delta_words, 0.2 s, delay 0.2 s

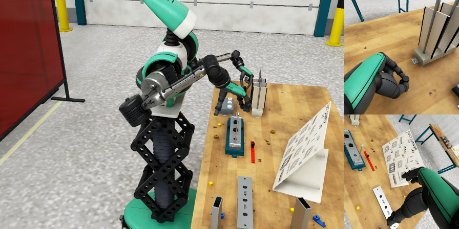R 217 630 1172, -2 100 0, 91 2 42, 96, tips 15 -12 123, 21 106 124, 4 106 125, -13 107 122, -28 104 102. L 469 953 2085, -18 84 -51, -95 -3 30, 5, tips 15 -32 124, 16 -59 125, 7 -45 63, -10 -43 56, -22 -42 51. Base. Camera 1012, 0 49 87, 100 0 0

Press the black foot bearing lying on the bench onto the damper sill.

R right 0t500500500i500500500m500500500r500500500l500500500 L down 1 away 5 tipaway 26 ccw 8 tipright 6 close 5t501490497i502510496m500500500r500501500l501501500 B500500500
